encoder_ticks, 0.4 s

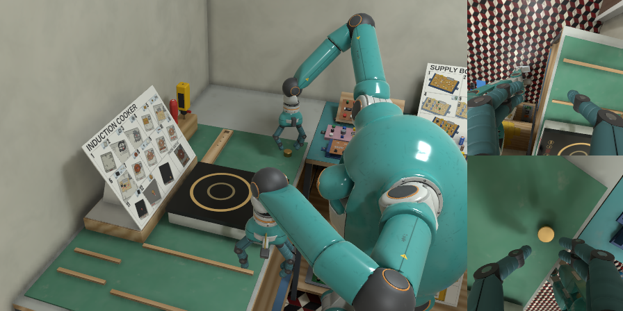R joints 24 127 -48 127 -69 44 -1, 251 -462 58, -2 6 -100, -96 -27 0, 42, tips 0 -30 145, 12 30 147, -12 29 147. L joints 81 92 -51 129 -72 92 53, 341 282 201, 0 -3 -100, 99 -10 0, 70, tips 0 44 146, 12 -43 147, -12 -43 147. Torso joints 470. Base. Camera 366 1004 976, 5 -83 -55, -100 -7 1
2321,3488,1498,3496,1261,2550,2032,42,0,-30,145,12,30,147,-12,29,147,2972,3095,1464,3516,1234,3099,2654,70,0,44,146,12,-43,147,-12,-43,147,470,0,0,2048

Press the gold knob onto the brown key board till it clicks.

2311,3470,1497,3482,1246,2547,2033,42,0,-30,145,12,29,147,-12,29,146,2972,3094,1464,3516,1233,3099,2655,70,0,45,146,12,-43,146,-12,-42,146,470,0,0,2048
